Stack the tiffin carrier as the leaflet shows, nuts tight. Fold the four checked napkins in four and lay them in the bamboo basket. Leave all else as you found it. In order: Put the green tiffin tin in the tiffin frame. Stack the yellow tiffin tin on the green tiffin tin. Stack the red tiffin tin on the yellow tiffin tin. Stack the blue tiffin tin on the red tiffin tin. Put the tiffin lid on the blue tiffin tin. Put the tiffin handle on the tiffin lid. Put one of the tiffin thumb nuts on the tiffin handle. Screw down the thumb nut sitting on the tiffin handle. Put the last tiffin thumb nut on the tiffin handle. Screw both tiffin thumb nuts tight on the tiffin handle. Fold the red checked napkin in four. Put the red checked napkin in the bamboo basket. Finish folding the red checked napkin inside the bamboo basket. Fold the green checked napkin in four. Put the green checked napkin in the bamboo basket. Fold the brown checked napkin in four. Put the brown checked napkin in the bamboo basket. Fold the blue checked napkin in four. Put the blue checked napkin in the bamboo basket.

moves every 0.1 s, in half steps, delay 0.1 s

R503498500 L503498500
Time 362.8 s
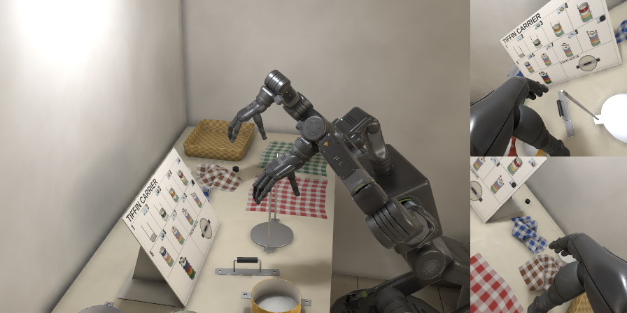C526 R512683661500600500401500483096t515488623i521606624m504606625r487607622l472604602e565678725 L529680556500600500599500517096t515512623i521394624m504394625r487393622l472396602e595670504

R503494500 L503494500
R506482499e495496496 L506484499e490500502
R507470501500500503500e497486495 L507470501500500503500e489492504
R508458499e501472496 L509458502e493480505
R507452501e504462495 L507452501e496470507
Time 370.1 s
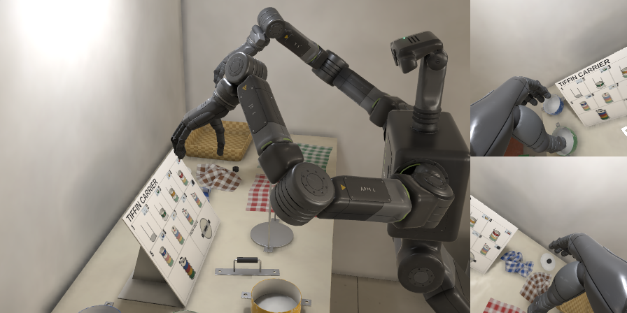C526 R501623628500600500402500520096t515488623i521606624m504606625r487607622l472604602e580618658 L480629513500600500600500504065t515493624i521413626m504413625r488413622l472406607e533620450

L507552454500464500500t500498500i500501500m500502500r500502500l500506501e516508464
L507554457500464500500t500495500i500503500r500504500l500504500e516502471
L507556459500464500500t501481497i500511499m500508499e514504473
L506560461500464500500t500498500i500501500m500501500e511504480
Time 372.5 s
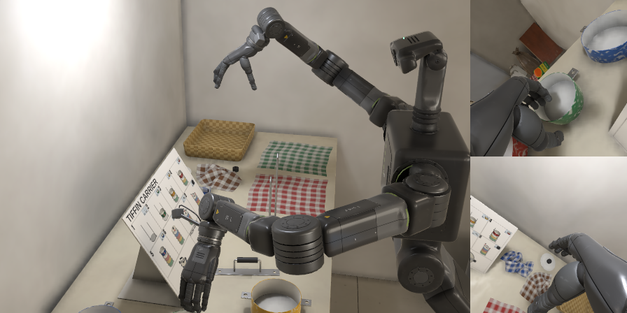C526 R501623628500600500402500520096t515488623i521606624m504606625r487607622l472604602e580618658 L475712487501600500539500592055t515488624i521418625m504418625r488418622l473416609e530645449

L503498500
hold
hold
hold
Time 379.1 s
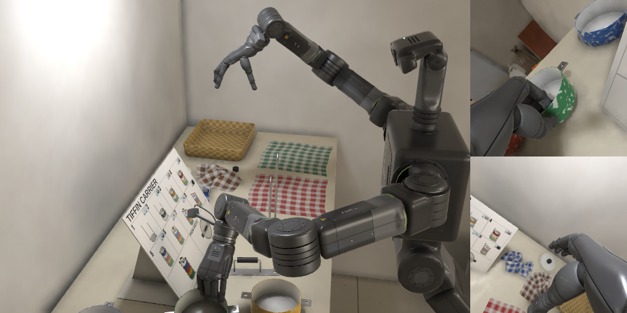C526 R501623628500600500402500520096t515488623i521606624m504606625r487607622l472604602e580619658 L484714496500600500540500592000t516461623i522447626m501450626r487444620l472434609e529647451

L501436498t503465481l500502500
L503448500t503466481l500502500
L503460500i498523488l500503500
L503478500
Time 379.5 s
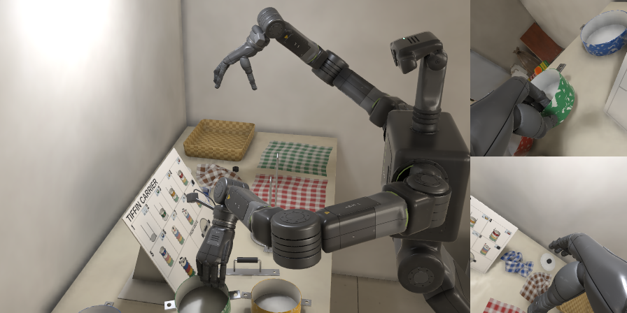C526 R501623628500600500402500520096t515488623i521606624m504606625r487607622l472604602e580619658 L484703496500600500540500592000t516460623i521447625m506449625r488445620l472436609e529642450

Lm499512493
Ll501503499
hold
hold
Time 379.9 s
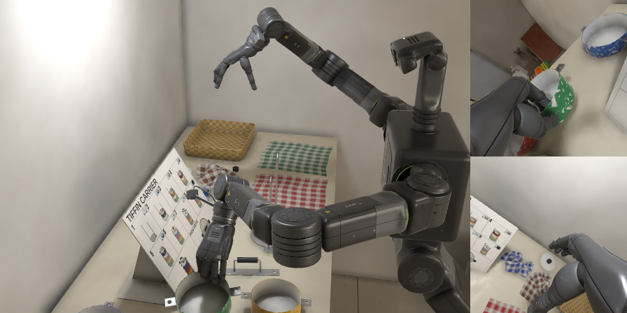C526 R501623628500600500402500520096t515488623i521606624m504606625r487607622l472604602e580619658 L484703496500600500540500592000t516460623i521447625m508450625r488446620l473437609e529642450

L506484502497508503500e501480498
L513470506496514505500e502462501
L521454512492524506500e505448497
L529446516492528506500e507442498
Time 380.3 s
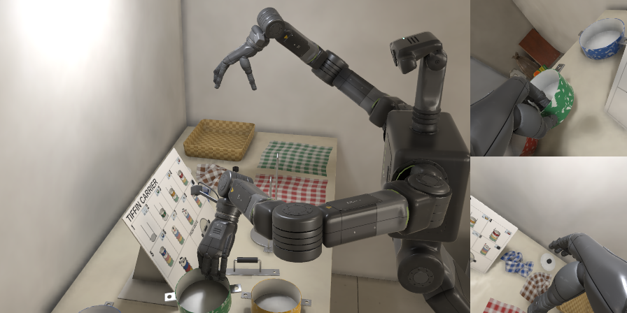C526 R501623628500600500402500520096t515488623i521606624m504606625r487607622l472604602e580618658 L485699497498600498548503588000t516460623i521447625m508450625r488446620l473437609e530636450

L532442518491532508500e510446498
L533442519492532506500e511444499
L533444522491532505500e512444502
L534446525491532505500e510452503
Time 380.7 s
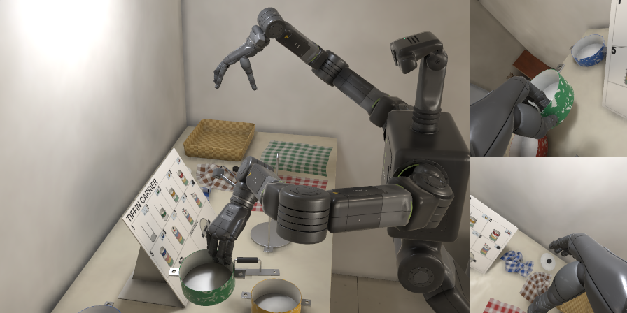C526 R501623628500600500402500520096t515488623i521606624m504606625r487607622l472604602e580618658 L491688501492599493565510575000t516460623i521447625m508450625r488446620l473437609e532625449

L537450525489534507500e510464500
L535452526491532508500e508472499
L537454528491532508500t503467482m497513493r500502499l501501500e508470499
L537458528492532506500e509470505
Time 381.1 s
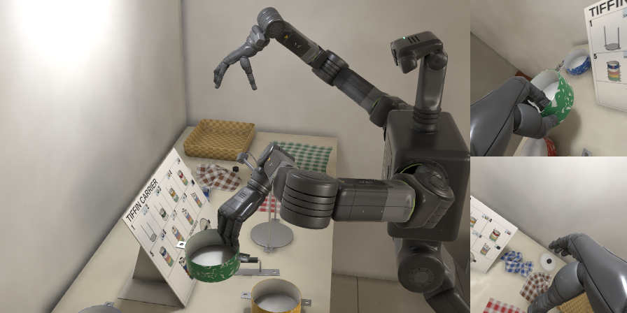C526 R501623628500600500402500520096t515488623i521606624m504606625r487607622l472604602e580618658 L498679506486598490580518558000t516460623i521447625m507450625r488446620l473437609e534618449

L537460530491532508500e511458509
L537464530491532508500e514452511
L537468530491532508500e513456513
L537470530492532506500
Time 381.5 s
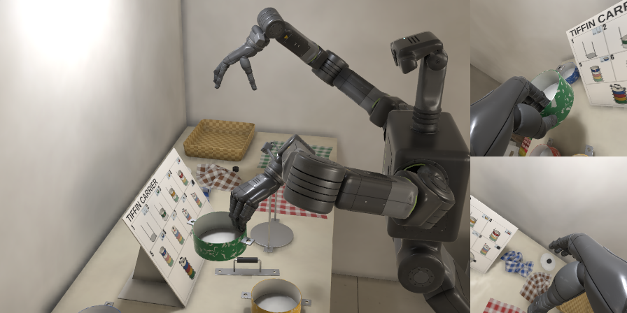C526 R501624628500600500402500520096t515488623i521606624m504606625r487607622l472604602e580619658 L504672512478597488589525538000t516460623i520447625m504450626r488446620l474437609e537610451

L539470534495532503500m502512493r500501500l499500500
L541470536499532502500
L545470540500532500500
L547470544500532500500
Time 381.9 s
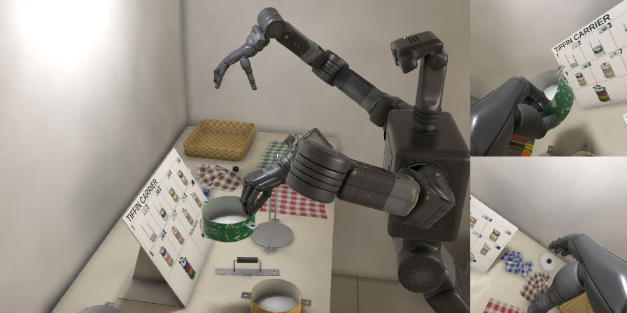C526 R501624628500600500402500520096t515488623i521606624m504606625r487607622l472604602e580619658 L512667519474596491595527517000t515460623i520447625m502450625r488446620l473437609e538606452

L552470550500532500500e506474518
L552472553500532500500e507472523
L554474557500532500500r500502500l499501500e504472529
L556474558500532500500e501476534
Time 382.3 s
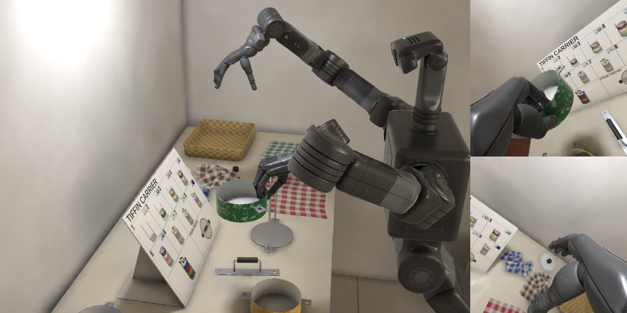C526 R501624628500600500402500520096t515488623i521606624m504606625r487607622l472604602e580619658 L522662530473596496596527496000t515460623i520447625m502450625r488446620l473437609e539601457

L554476560502532501500e499478536
L553478561502532501500r501503499l499501500e500480538
L549482563500532500500e497484542
L546484564500532500500e490496541
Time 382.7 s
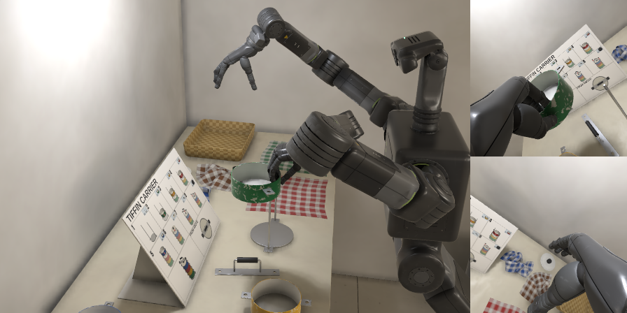C526 R501624628500600500402500520096t515488623i521606624m504606625r487607622l472604602e580619658 L531658543473596502593527475000t515460623i520447625m502450625r488447620l472437609e539597465

L539486563500532500500e487504538
L536490563503532500500t503467483l499502500e487508538
L529492562503530500500e491502536
L525496561502528501500
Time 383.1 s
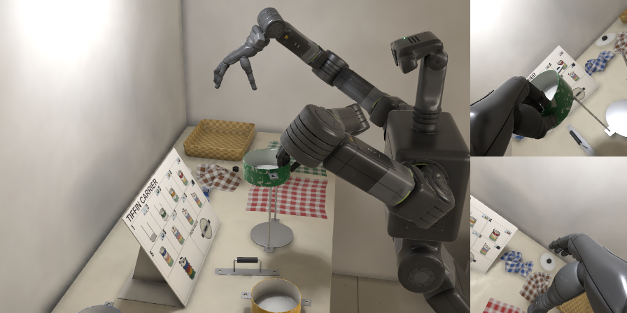C526 R501623628500600500402500520096t515488623i521606624m504606625r487607622l472604602e580618658 L538656556474596508586527456000t515460623i520447625m502450625r488447620l472438609e536598472

L519498565500528500500
L517500568500528500500
L513500570502526501500
L511502569502526501500e491512542
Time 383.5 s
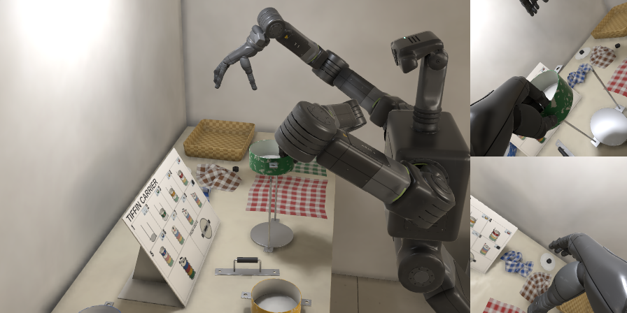C526 R501624628500600500402500520096t515488623i521606624m504606625r487607622l472604602e580618658 L541657570476596512576526441000t515461623i520447625m502451625r488447620l472438609e534599481

L507502558502522501500t502467483m503512492r500503499l499502500e493510533
L504502539502516501500e494510523
L503498518e495506512
L502498504m500511493l499503500e499502504
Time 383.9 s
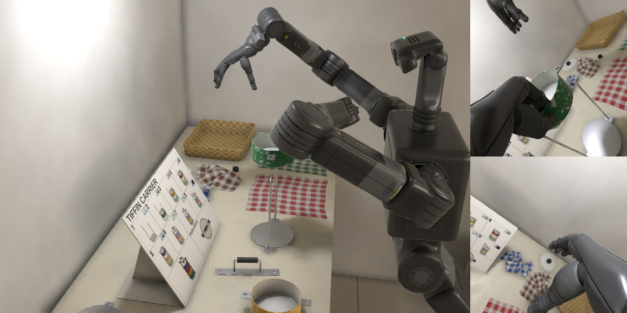C526 R501623629500600500402500520096t515488623i521606624m504606625r487607622l472604602e580618658 L542657579477596515569527433000t516461623i520447625m505450625r488448620l472439609e533601486

hold
hold
Lm497510495r500503499l500503499
hold
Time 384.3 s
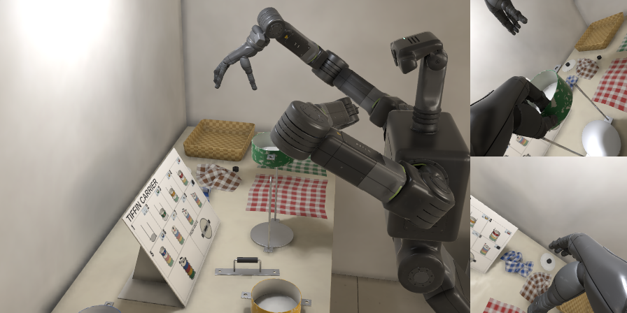C526 R501623628500600500402500520096t515488623i521606624m504606625r487607622l472604602e580619658 L542657579477596516569527433000t516461623i520447625m507451625r488449620l472440610e533601486

hold
L504498495t501467483m500511493r501503499l500502500
hold
hold
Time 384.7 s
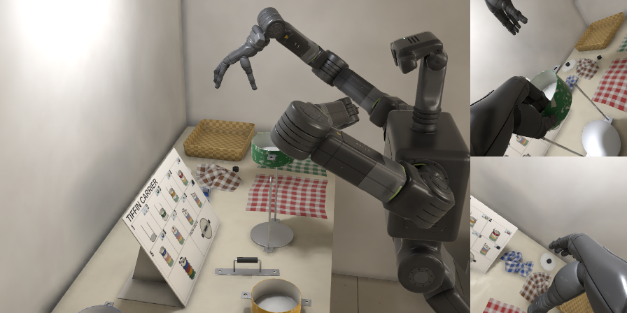C526 R501624628500600500402500520096t515488623i521606624m504606625r487607622l472604602e580619658 L542658579477596516569527433000t516461624i520447625m508451625r488449620l472441610e533601486

Lm497510494
hold
Ll501503499
L503502497500502500500
L505510497498506499500
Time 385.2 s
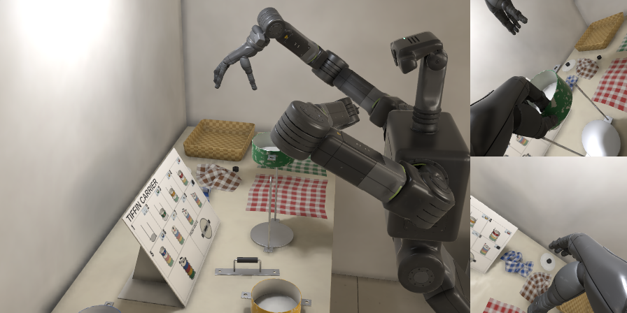C526 R501624628500600500402500520096t515488623i521606624m504606625r487607622l472604602e580619658 L542658579478596516569527433000t516461624i521447625m508451625r488449620l473442609e533601486

L507520495496508499500
L507530495494510501500
L507538495494508501500
L504544495m497511493r500503498l501501500
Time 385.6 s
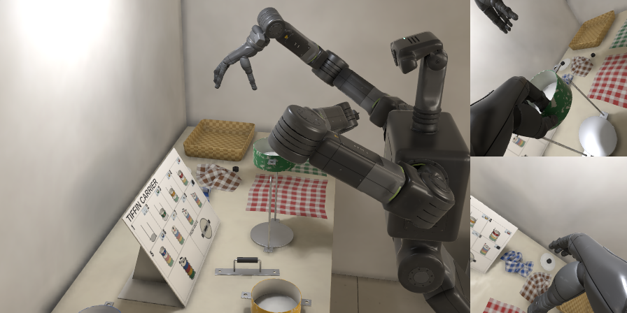C526 R501624628500600500402500520096t515488623i521606624m504606625r487607622l472604602e580619658 L543665578479597513565524428000t516461624i521447625m508451625r488450620l473442609e531604486

L503540497500502500500
L501530498e492514509
L503518497
hold
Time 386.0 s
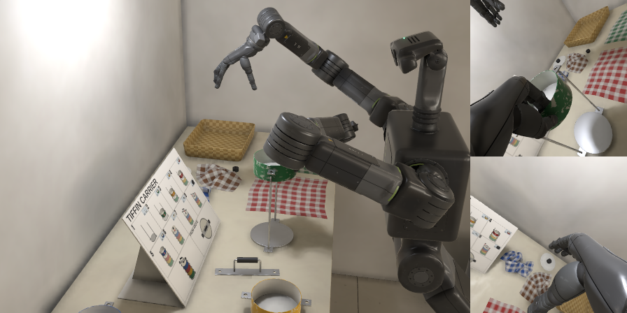C526 R501623628500600500402500520096t515488623i521606624m504606625r487607622l472604602e580618658 L543671578479597513564524427000t516461624i520447625m506451625r488450620l473442610e529608488

L503500497t500467483m499510494
hold
hold
L501500498
L501504498
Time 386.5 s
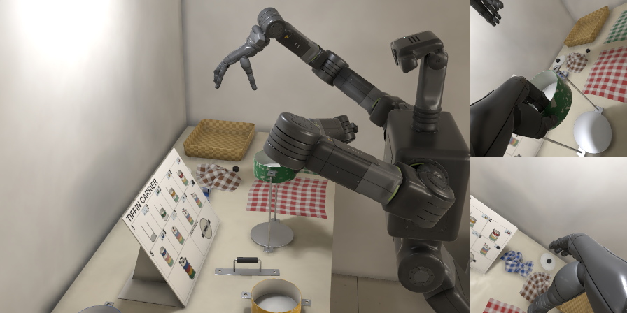C526 R501624628500600500402500520096t515488623i521606624m504606625r487607622l472604602e580618658 L543671578479597513564524427000t516461624i520447625m506451625r488449620l473442610e529608488

L501510498
L503512497
L503514497
L503514497
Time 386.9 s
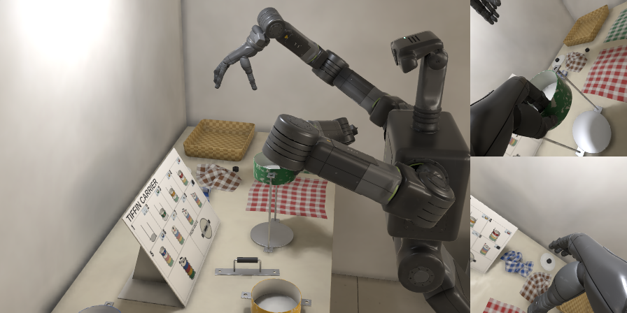C526 R501624628500600500402500520096t515488623i521606624m504606625r487607622l472604602e580618658 L543674578479597513564524427000t516461624i520447625m506451625r488450620l473442610e528610489

L503516497
L503514497
L501510498t500468483r501504498l499501499
L501506498
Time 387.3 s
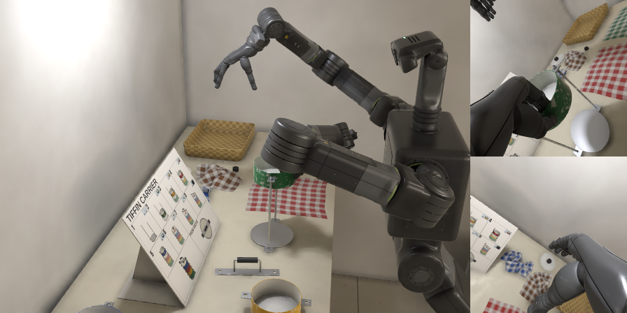C526 R501624628500600500402500520096t515488623i521606624m504606625r487607622l472604602e580618658 L543677578479597513565524427000t516461624i520447625m506451625r488450620l473442610e528612490

hold
hold
hold
L503510497
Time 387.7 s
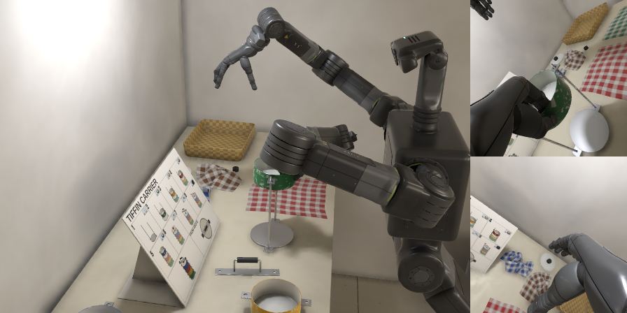C526 R501624628500600500402500520096t515488623i521606624m504606625r487607622l472604602e580618658 L543678579479597513564524427000t516461624i520447625m506451625r488450620l473442609e527613490

L503522497
L503536497e494520513
L501542498e493526515
L503548497e492532516
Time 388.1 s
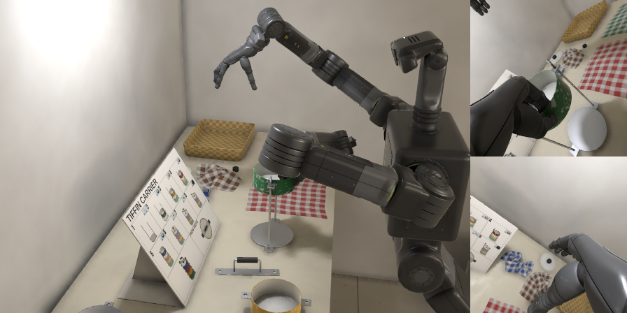C526 R501624628500600500402500520096t515488623i521606624m504606625r487607622l472604602e580619658 L543684578479597513564524427000t516461624i520447625m506451625r488450620l473442609e526616492

L503550497e490536515
L503548497e490536512
L501550498e490540512
L501550498e491540514
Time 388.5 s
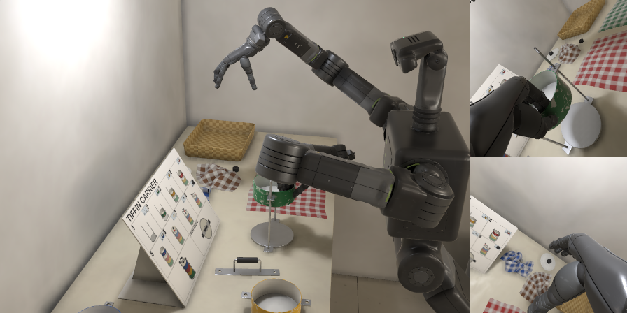C526 R501624628500600500402500520096t515488623i521606624m504606625r487607622l472604602e580618658 L543694578480597513564523427000t516461624i520447625m506451625r488450620l473442609e524624495

L501550498e494536513
L503550497e496538515
L501550496
L501552496e493560502
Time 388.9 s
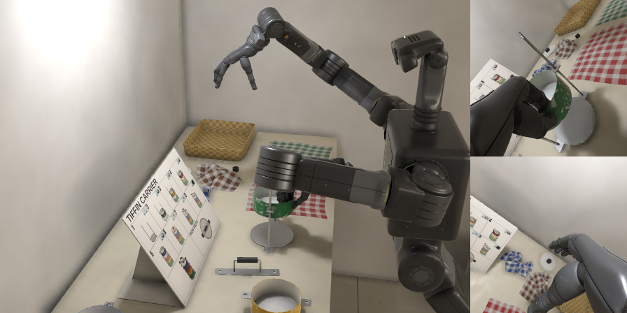C526 R501624629500600500402500520096t515488623i521606624m504606625r487607622l472604602e580619658 L544705578479597513564524427000t516461624i520447625m506451625r488450620l473442609e523632498

L501548498e492572494
L501550498e495578491
L501548498e499580486
L500548497e503580484
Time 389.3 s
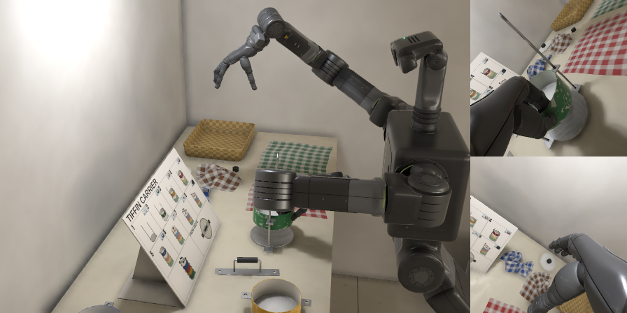C526 R501623628500600500402500520096t515488623i521606624m504606625r487607622l472604602e580618658 L543715578480597513565523427000t516461624i520447625m506451625r488450620l473442609e522646496

L503548497e505576484
L503540497e507564485
L503526497e507546488
L501512498
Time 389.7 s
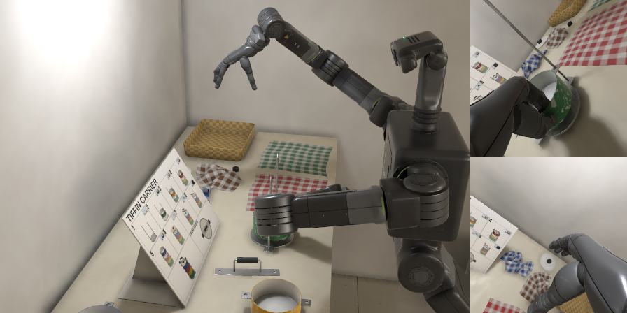C526 R501624628500600500402500520096t515488623i521606624m504606625r487607622l472604602e580618658 L543723578480597513565523427000t516461624i520447625m506451625r488450620l473442609e524659493

hold
hold
hold
L501504498
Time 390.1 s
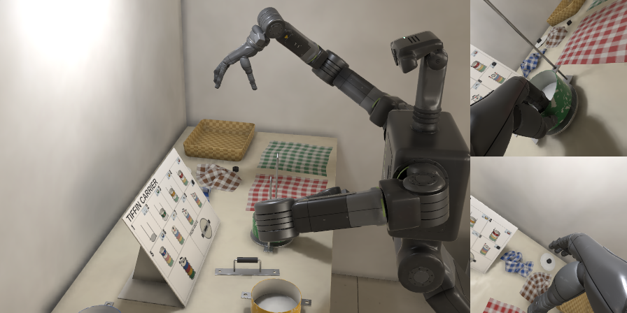C526 R501624628500600500402500520096t515488623i521606624m504606625r487607622l472604602e580618658 L543724578479597513565524427000t516461624i520447625m506451625r488450620l473442609e524660493

L501510498
L503510497
hold
hold
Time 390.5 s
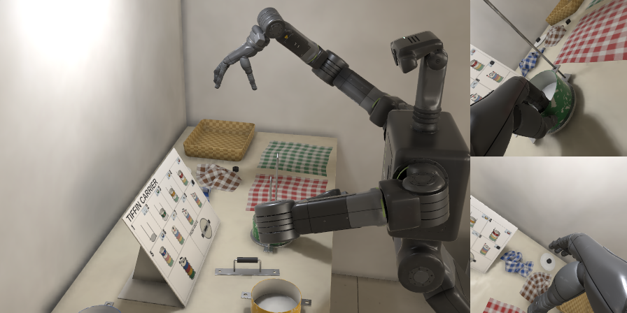C526 R501624628500600500402500520096t515488623i521606624m504606625r487607622l472604602e580618658 L543726578479597513564524427000t516461624i520447625m506451625r488450620l473442609e524661493

hold
L501498498t499483493i500512495m499505497r500502499
Lt501500500i500501500m500501500r500501500l500501500
Lt500501500i500499500m500499500r500499500l500499500
Lt500501500i499498500m501498500r500498500l500498500
Lt499501499i500498499m501498499r500497500l500497500
Lt499502500i500498500m501497500r500497500l500496500
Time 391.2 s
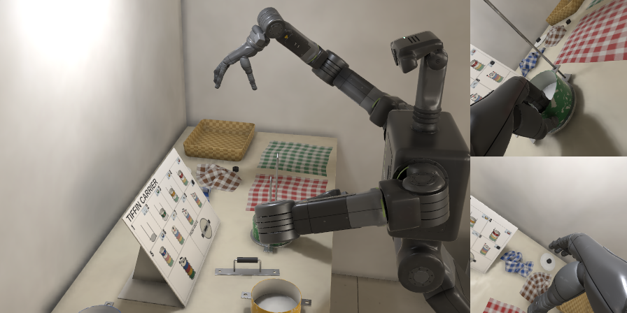C526 R501624628500600500402500520096t515488623i521606624m504606625r487607622l472604602e580618658 L543726578479597513564524427002t516463624i520445626m506449625r488448620l473441609e524661493

Lt499509500i500491499m500492499r500490501l500492500
Lt499515500i500484499m500487500r500487501l499487500
Lt499517500m500479501r500483501l499485500
Lt500513500i500486500m499487500l500486500
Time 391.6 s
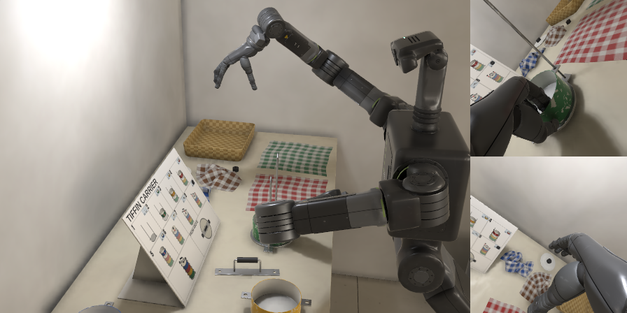C526 R501624628500600500402500520096t515488623i521606624m504606625r487607622l472604602e580618658 L543726578479597513564524427023t515474624i520434625m506439625r488437621l473430609e524661493

Lm499489500r499488501l500493500
Lm498494500
hold
hold
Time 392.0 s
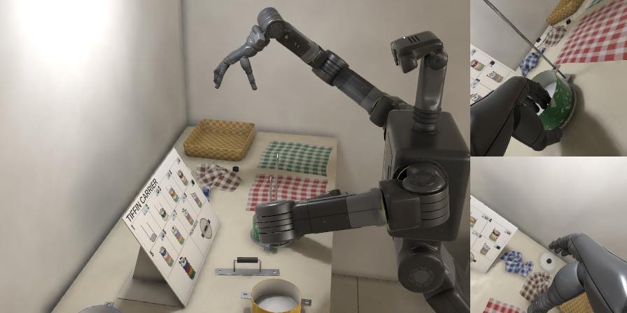C526 R501624628500600500402500520096t515488623i521606624m504606625r487607622l472604602e580618658 L543726578479597513564524427045t515484624i520424625m505424625r487423622l472420609e524661493

Li501500501
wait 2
L500478497
L500454497
L501426498e492452501
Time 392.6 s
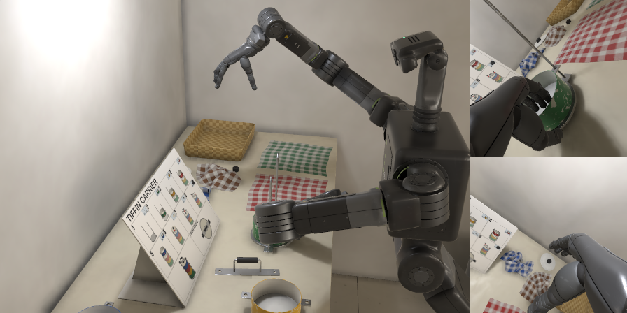C526 R501624628500600500402500520096t515488623i521606624m504606625r487607622l472604602e580618658 L543724578479597513564524427046t515484624i521423626m504423626r487423622l472420609e524659492

L501410498e490438500
L501398498e491430498
L503396497e494432495
L503396497e497428495
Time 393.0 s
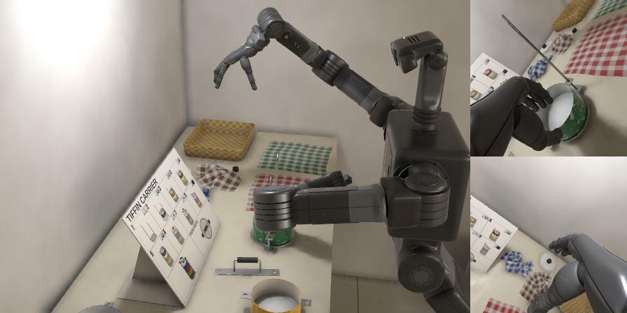C526 R501624628500600500402500520096t515488623i521606624m504606625r487607622l472604602e580618658 L543706578479597514564524427046t515484624i521423626m504423626r487423622l472420609e522647492

L500396497
L501396498
L501398498
L503404497500502500500e507436488
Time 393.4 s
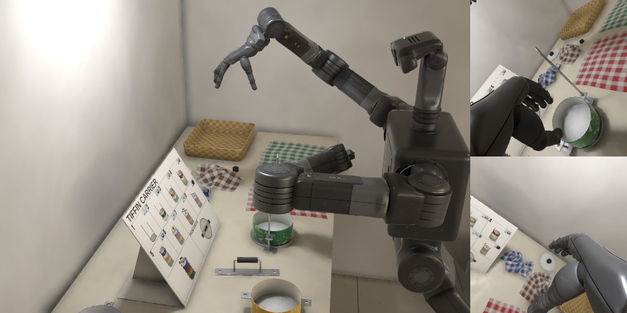C526 R501623628500600500402500520096t515488623i521606624m504606625r487607622l472604602e580619658 L543686578479597513564524427046t515484624i521423626m504423626r487423622l472420609e522634490

L498408493500506500500
L481410482500516500500
L463412467500528500500
L448430450501534498500
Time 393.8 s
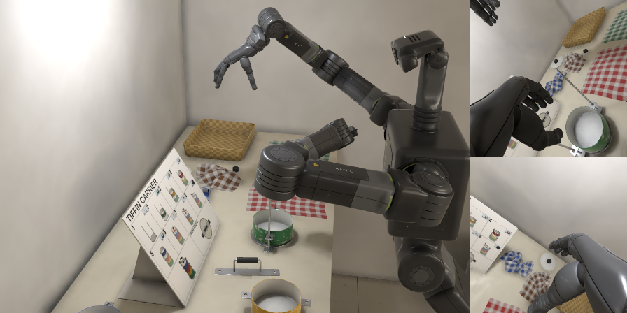C526 R501624629500600500402500520096t515488623i521606624m504606625r487607622l472604602e580618658 L541669577480597514559524423046t515484624i521423626m504423626r487423622l472420609e524624479

L444452442501536498500
L448480440500536500500
L453496441500538500500
L456508440500538500500
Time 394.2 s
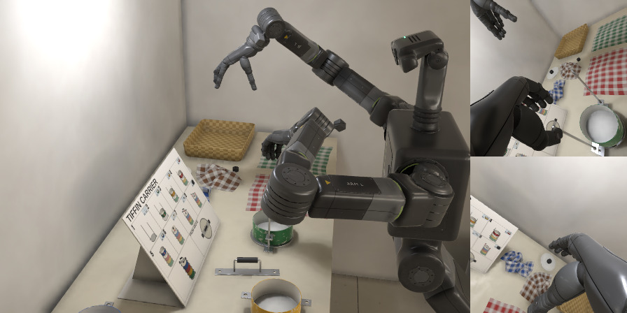C526 R501624628500600500402500520096t515488623i521606624m504606625r487607622l472604602e580618658 L531661566485597519539523411046t515484624i521423626m504423626r487423622l472420609e528628456

L455512438500538500500
L456514433500538500500
L459516430502538501500
L462520430502538501500
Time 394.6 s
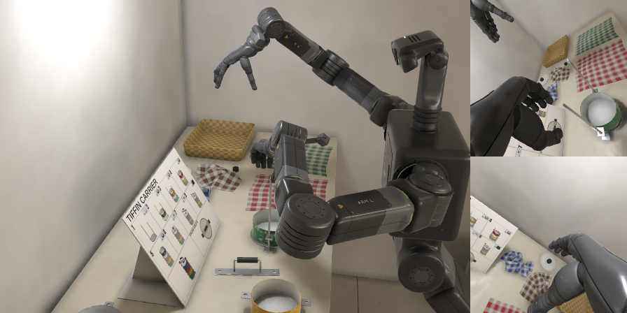C526 R501623628500600500402500520096t515488623i521606624m504606625r487607622l472604602e580618658 L522663554491597522515523404046t515484624i521423626m504423626r487423622l472420609e535636441

L467522429500538500500
L471524428500538500500
L479524428500538500500e523530469
L486526429499538502500e519524477
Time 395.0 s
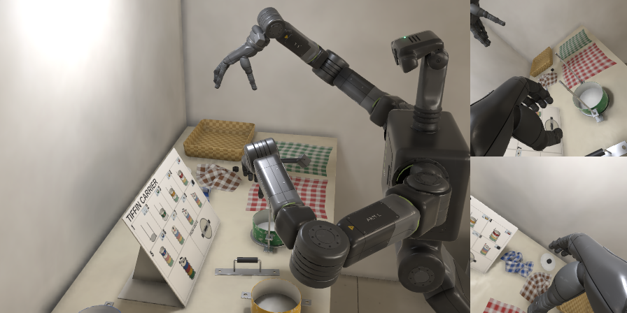C526 R501623628500600500402500520096t515488623i521606624m504606625r487607622l472604602e580618658 L516668540497597525491524403046t515484624i521423626m504423626r487423622l472420609e540644434

L491526428499538502500e519520477
L498528421499534502500
L503534412500532500500
L506538401500530500500
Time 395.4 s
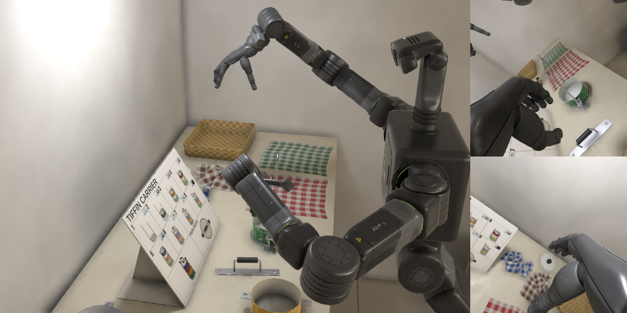C526 R501624628500600500402500520096t515488623i521606624m504606625r487607622l472604602e580619658 L514674525502597525468524408046t515484624i521423626m504423626r487423622l472420609e545648428

L508542395498530499500
L509548394497530500500
L511552398499530502500e532504474
L510558405500530500500
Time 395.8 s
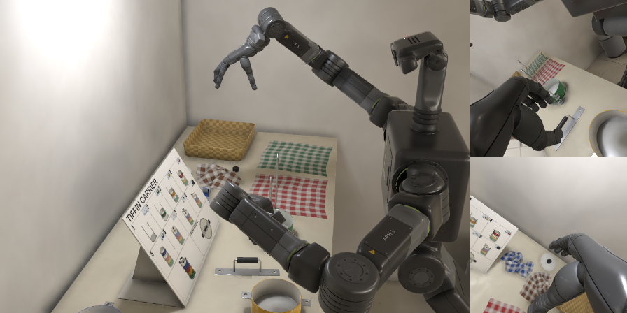C526 R501623628500600500402500520096t515488623i521606624m504606625r487607622l472604602e580619658 L516682505507597524450524417046t515484624i521423626m504423626r487423622l472420609e552651422

L509558417498530499500
L509564435498532499500
L507568454497530500500
L505578475499522502500
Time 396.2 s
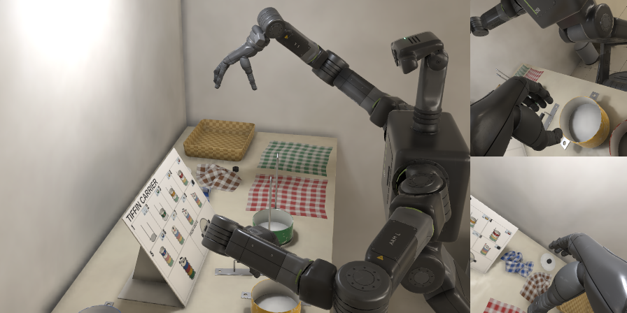C526 R501623628500600500402500520096t515488623i521606624m504606625r487607622l472604602e580619658 L518695489512597522434525429046t515484624i521423626m504423626r487423622l472420609e555654420

L502580491
L503572500500504500500
L502554501
L502528501
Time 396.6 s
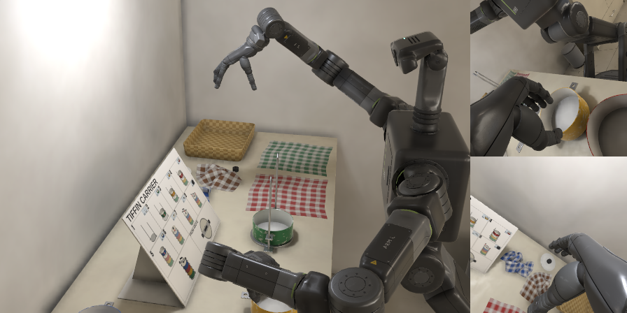C526 R501623628500600500402500520096t515488623i521606624m504606625r487607622l472604602e580619658 L518710487514597521429525434046t515484624i521423626m504423626r487423622l472420609e554658422

L502510501
hold
hold
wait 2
L502496504
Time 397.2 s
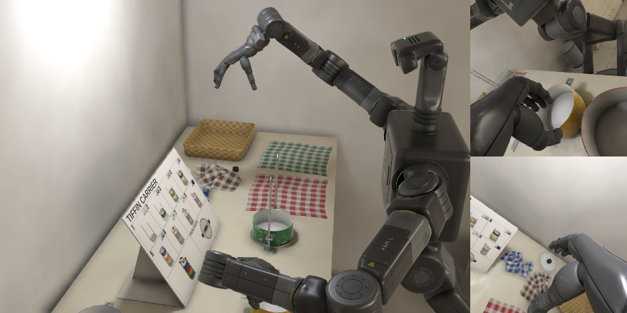C526 R501623628500600500402500520096t515488623i521606624m504606625r487607622l472604602e580619658 L518712487514597521429524434046t515484624i521423626m504423626r487423622l472420609e553659422

hold
hold
hold
L503508500e496494502
L503520500e499500502
